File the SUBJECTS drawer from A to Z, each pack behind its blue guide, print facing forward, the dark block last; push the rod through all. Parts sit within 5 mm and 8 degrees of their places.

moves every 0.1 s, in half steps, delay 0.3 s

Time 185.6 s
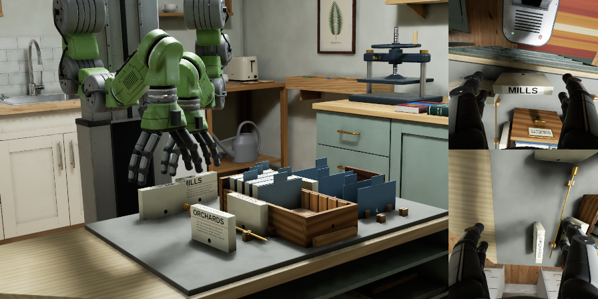C511 R467573558500600500576500565126t518426647i518574647m482574647r482426647e428535621 L475587634501600500575500566126t518574647i518426646m482426647r482574646e489548709

hold
L502500503
R499490503e494490494 L502492503e498488485
R499474503e494474494 L502476503e498472485
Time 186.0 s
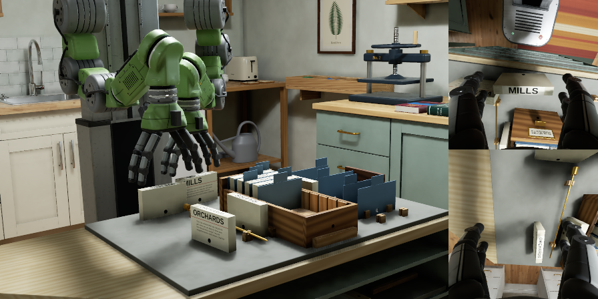C511 R467573558500600500576500565126t518426647i518574647m482574647r482426647e428535621 L475587634500600500575500566126t518574647i518426646m482426647r482574646e489548709

R500458504e494460494 L501460502e498460485
R500452504e496456493 L500454504e497454483
R502454503e496456493 L500456504e498452485
R502464503e494460494 L502464503e498458485
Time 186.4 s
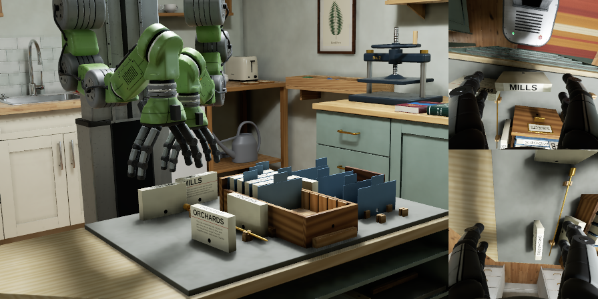C511 R467569558500600500576500565126t518426647i518574647m482574647r482426647e428533621 L475583634500600500575500566126t518574647i518426646m482426647r482574646e489545709

R502478503e494476494 L502480503e498474485
R499494503
hold
hold
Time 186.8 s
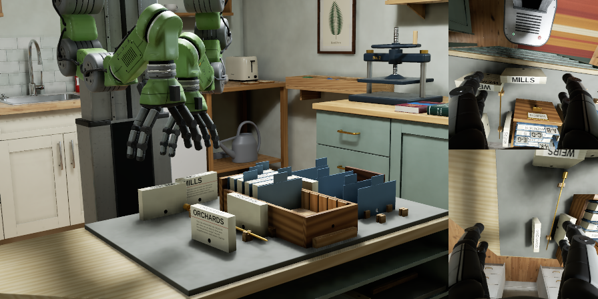C511 R467560558500600500576500565126t518426647i518574647m482574647r482426647e428523621 L475574634500600500575500566126t518574647i518426646m482426646r482574646e489535709

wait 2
Lt500494499i500507500m500506500r500493500
Lt500489500i500512500m500511500r500488500
Lt500489500i500512500m500512500r500488500
Lt500491500i500512500m500511500r500488500
